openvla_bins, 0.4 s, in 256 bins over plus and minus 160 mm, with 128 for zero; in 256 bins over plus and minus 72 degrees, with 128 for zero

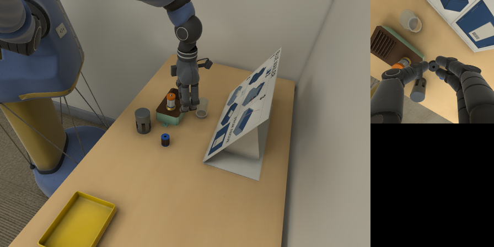R 0 -70 871, -3 72 69, 30 67 -68, 14, tips 0 -19 176, 15 16 177, -15 19 178. Base. Camera 686, 5 -72 -69

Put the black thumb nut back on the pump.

95 83 153 130 92 93 0 128 128 128 128 128 128 128 128 128 128 128 128
